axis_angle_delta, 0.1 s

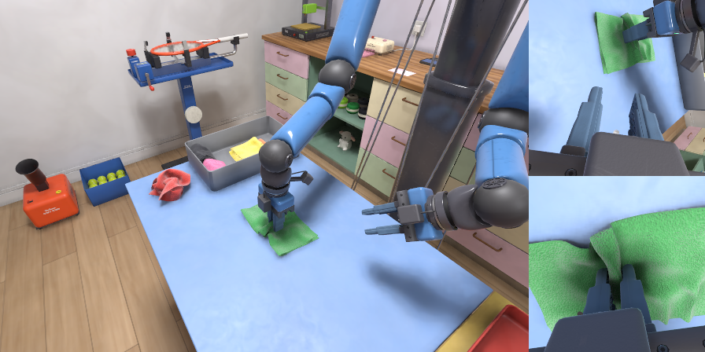R 535 -42 15, 1 0 -100, -2 -100 0, 13. L 437 170 148, 32 -72 -61, -40 -69 60, 30. Base. Camera 850 402 607, -42 -66 -62, -83 56 -3

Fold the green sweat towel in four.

right position: -0.2 -0.1 0.0; rotation: -0.18 0.98 0.00 0.5; gripper: 1.3
left position: 0.0 0.0 0.0
base: 0.0 0.0 0.0
